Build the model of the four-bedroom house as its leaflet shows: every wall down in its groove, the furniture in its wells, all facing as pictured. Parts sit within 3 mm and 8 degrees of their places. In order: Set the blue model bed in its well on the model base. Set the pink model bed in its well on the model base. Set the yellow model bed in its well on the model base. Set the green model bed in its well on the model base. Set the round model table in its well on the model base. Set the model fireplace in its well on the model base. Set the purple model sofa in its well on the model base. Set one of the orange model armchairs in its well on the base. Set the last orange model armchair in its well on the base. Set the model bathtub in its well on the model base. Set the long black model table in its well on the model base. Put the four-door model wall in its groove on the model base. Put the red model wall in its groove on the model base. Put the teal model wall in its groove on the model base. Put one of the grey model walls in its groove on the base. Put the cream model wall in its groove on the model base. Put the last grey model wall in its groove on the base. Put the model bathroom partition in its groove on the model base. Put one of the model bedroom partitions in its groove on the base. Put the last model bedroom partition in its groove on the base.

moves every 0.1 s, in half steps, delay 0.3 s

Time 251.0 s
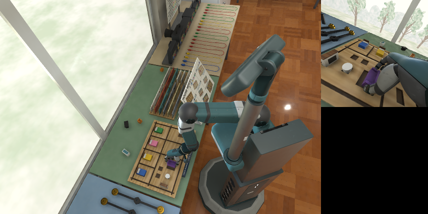C555 R477844374484593466408499539034t515513624i515579625m507545563e508709383

R500502497t500506499m500499502
Rm500499502
R500502497i501495500m500499503
R499502499t500505500
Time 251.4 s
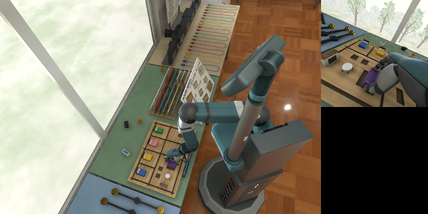C555 R477844374484593466408499539034t515513625i515580625m507545564e508708383

R499504499
Rm500500501
R501502499
hold
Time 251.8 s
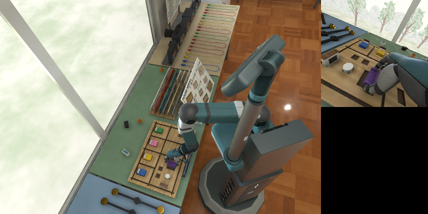C555 R476844373484593466408499539034t515513624i515581625m507544567e508709383

R500502497
hold
hold
R499502499
hold
